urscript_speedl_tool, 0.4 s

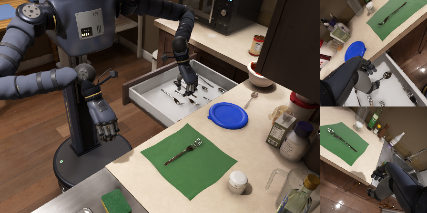R -134 718 719, 0 100 0, 66 0 -76, 34, tips 15 22 125, 21 71 126, 4 71 125, -12 72 122, -27 74 109. L 161 780 1081, -11 99 13, -63 -17 75, 27, tips 15 -26 124, 21 -68 126, 4 -68 125, -12 -69 122, -28 -71 109. Base. Camera 1741, 4 63 77, 100 -7 0

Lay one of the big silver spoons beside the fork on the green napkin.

speedl(in_tool([0.000, 0.000, 0.000, 0.00, 0.00, 0.00]), a=5) # right
rq_move(166) # right
set_thumb([0.000, 0.000, 0.000]) # right
set_index([0.000, 0.000, 0.000]) # right
set_middle([0.000, 0.000, 0.000]) # right
set_ring([0.000, 0.000, 0.000]) # right
set_little([0.000, 0.000, 0.000]) # right
speedl(in_tool([-0.001, -0.059, 0.168, 0.00, 0.00, 0.02]), a=5) # left
rq_move(184) # left
set_thumb([0.000, 0.000, 0.000]) # left
set_index([0.000, 0.000, 0.000]) # left
set_middle([0.000, 0.000, 0.000]) # left
set_ring([0.000, 0.000, 0.000]) # left
set_little([0.000, 0.000, 0.000]) # left
set_base([0.000, 0.000, 0.000])
